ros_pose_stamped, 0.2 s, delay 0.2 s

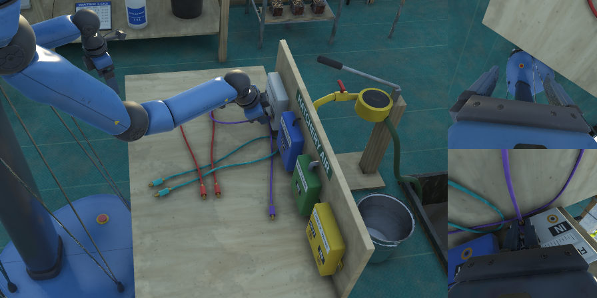R 656 59 858, 48 23 -85, -1 97 26, 14. L 191 238 892, 13 3 -99, 37 -93 3, 94. Base. Camera 326 -930 1864, 14 65 -75, 99 -16 5
right_pose: {position: {x: 0.6565, y: 0.0594, z: 0.8585}, orientation: {x: 0.027, y: 0.961, z: 0.127, w: 0.245}}
right_gripper: {position: 0.0137}
left_pose: {position: {x: 0.1909, y: 0.2380, z: 0.8922}, orientation: {x: -0.980, y: -0.189, z: -0.067, w: 0.000}}
left_gripper: {position: 0.0940}
base: {forward: 0.0000, left: 0.0000, turn_left: 0.000}

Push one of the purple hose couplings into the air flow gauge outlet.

right_pose: {position: {x: 0.6794, y: 0.0595, z: 0.8620}, orientation: {x: 0.034, y: 0.955, z: 0.127, w: 0.267}}
right_gripper: {position: 0.0000}
left_pose: {position: {x: 0.1929, y: 0.2379, z: 0.8917}, orientation: {x: -0.980, y: -0.189, z: -0.066, w: 0.000}}
base: {forward: -0.0007, left: -0.0001, turn_left: 0.000}
